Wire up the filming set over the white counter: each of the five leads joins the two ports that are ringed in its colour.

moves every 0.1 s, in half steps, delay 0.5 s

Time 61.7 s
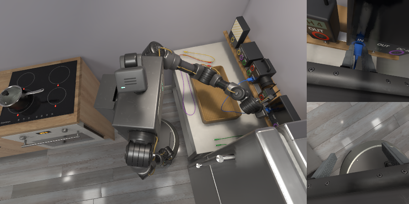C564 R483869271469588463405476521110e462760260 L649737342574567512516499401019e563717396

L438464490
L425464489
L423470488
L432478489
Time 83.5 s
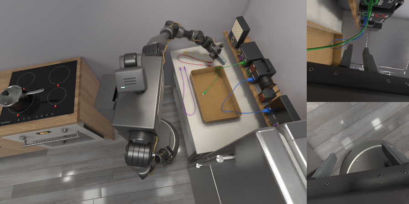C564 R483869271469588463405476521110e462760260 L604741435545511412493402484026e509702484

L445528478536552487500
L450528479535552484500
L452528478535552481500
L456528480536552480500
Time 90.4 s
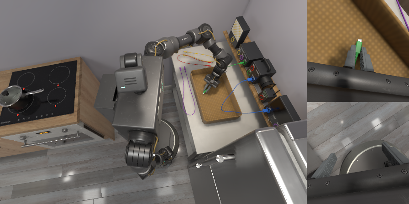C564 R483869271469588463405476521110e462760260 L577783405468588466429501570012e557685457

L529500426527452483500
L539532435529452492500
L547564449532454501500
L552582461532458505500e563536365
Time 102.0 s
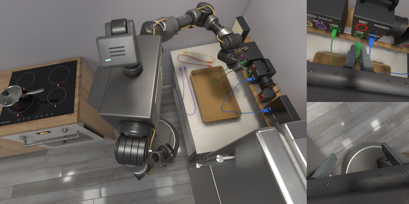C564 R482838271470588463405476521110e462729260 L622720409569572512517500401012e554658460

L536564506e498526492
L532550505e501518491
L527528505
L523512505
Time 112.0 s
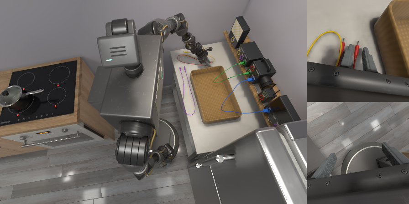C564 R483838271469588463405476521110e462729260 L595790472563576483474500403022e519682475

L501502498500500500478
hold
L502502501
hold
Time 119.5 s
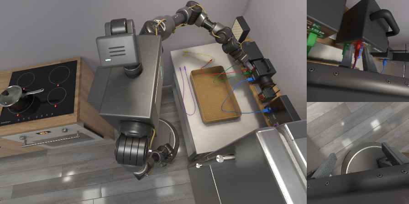C564 R482838271470588463405476521110e462729260 L637724412572561466513440421023e539663472

L458488500
hold
hold
hold
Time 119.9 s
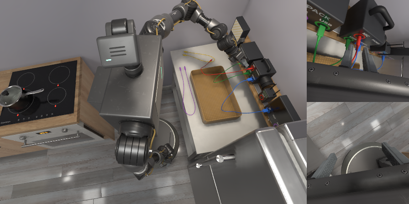C564 R483838271469588463405476521110e462729260 L627719414572561466514440421023e532659478

hold
L494514529507486500513e495496504
L487528560515470498500e490498505
L482542587523456497500
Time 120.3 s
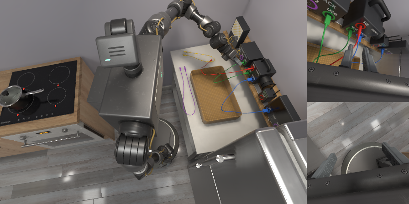C564 R482838271470588463405476521110e462729260 L618716415572561466513440421023e526656483

L478546599524450498500
L474552608527444498500
L473550610527444498500
L468552607526442499500
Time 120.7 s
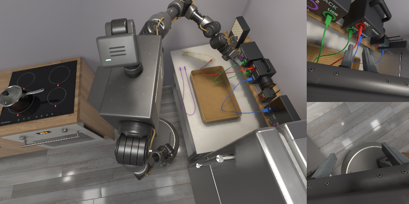C564 R483838271469588463405476521110e462729260 L617718418574562472518442420032e525655483

L465550603523442500500
L460552600521440501500e511538481
L458550596516440500500e499556478
L452550590512440500500e473582474
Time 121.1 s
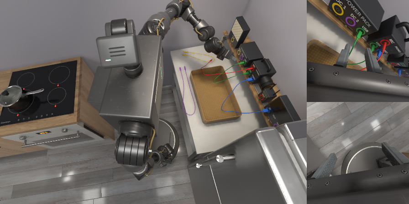C564 R482838271470588463405476521110e462729260 L613727437578562508544455422036e522659483

L447552587508438502500
L440552583505438503500
L438552579502438504500
L435552573498438503500
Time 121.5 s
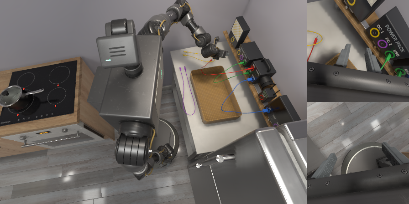C564 R482838271469588463405476521110e462729260 L607736455569559542568465436036e523664481

L433554567494438506500
L428554561491438506500
L427552554489440507500
L424552548486440508500
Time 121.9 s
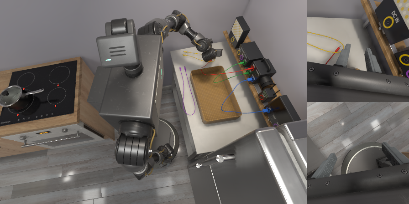C564 R482838271470588463405476521110e462729260 L596747474542556571591469471036e515685474

L426552541482440510500
L424552536479442511500
L426548533478444510500
L426548530478444510500
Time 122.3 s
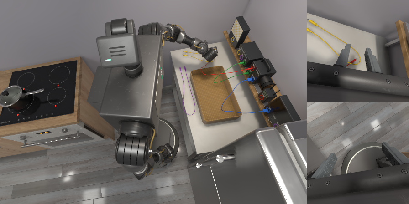C564 R483838271470588463405476521110e462729260 L582757487508561579596473511036e508699466

L427546528478444510500
L435542522479450508500
L450532517482460506500
L469518509491476504500
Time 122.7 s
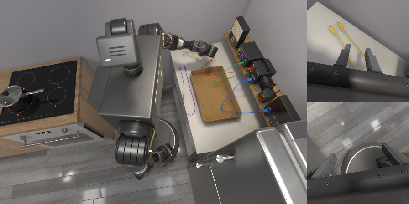C564 R483838271470588463405476521110e462729260 L568767495474569568585483550036e508707456

hold
L498500499
hold
hold
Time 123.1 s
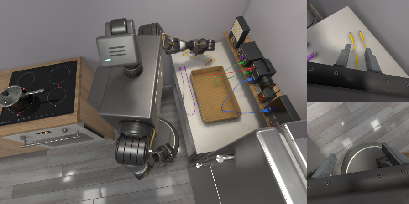C564 R482838271470588463405476521110e462729260 L554775500450575543562497578036e513709452

hold
L486522512
L470544522500502500500
L463556527
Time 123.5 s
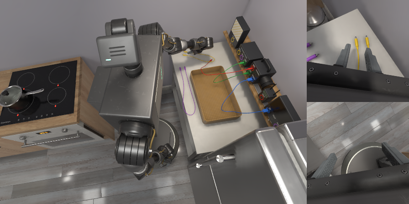C564 R482838271469588463405476521110e462729260 L551777501446576537556500583036e514708452

L468554525
L480546518500502500500
L489536510
L495532501
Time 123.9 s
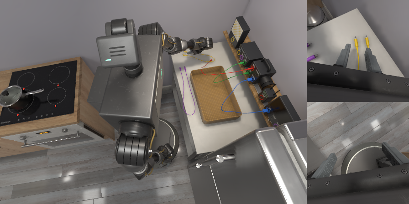C564 R483838271469588463405476521110e462729260 L549781503446575537556500583036e514708452

L495528501
L497518501
hold
hold
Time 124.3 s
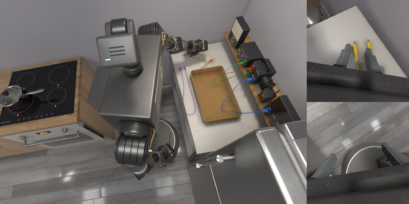C564 R482838271470588463405476521110e462729260 L544790506446575538557500582036e517707452

L500502500498500499464
hold
L500502500
hold
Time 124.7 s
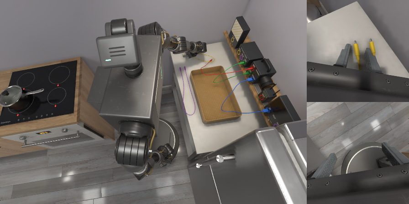C564 R482838271469588463405476521110e462729260 L544794507446575538557500582036e523705450

hold
hold
hold
hold
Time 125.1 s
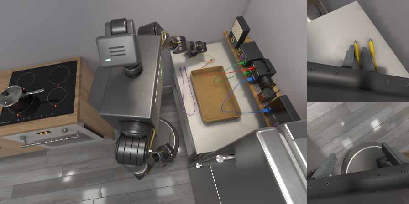C564 R482838271469588463405476521110e462729260 L544794507446576537557500582011e523705451

L499472497e456510518
L504438498500502500500
L517406503503516499500
L532400501503530499500
L553412497504546500500
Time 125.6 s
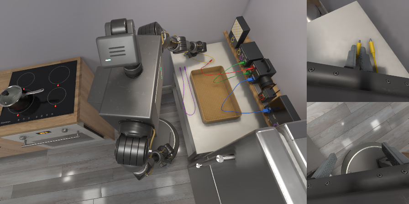C564 R482838271470588463405476521110e462729260 L544794507446576537557500582010e523705451

L569432495507554500500
L576442495507560500500
L576446495505562499500
L575448492505562499500
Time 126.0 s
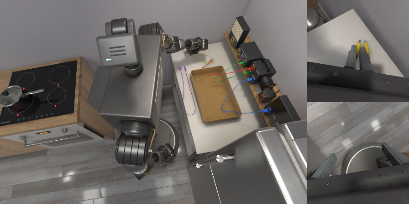C564 R482838271469588463405476521110e462729260 L546782507450576541563499578010e512708454

L573446491505562499500
L573446488505560499500
L574446486504562500500
L570448484503562502500e498460541
